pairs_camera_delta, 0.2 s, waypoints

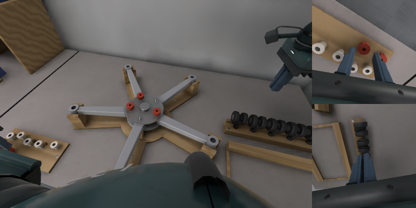R 361 -54 439, -2 67 74, 17 -73 66, 3. L -527 142 493, 0 65 76, -100 2 -2, 37. Base. Head 15 49. Camera 531, 0 -66 -76

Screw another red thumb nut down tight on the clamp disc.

R: position x=+0 y=+0 z=+0 grip=+4 | L: position x=+0 y=+4 z=+5 rotation rx=+0.0 ry=+5.6 rz=+6.4 | base forward=+0 left=+0 turn_left=+0.0
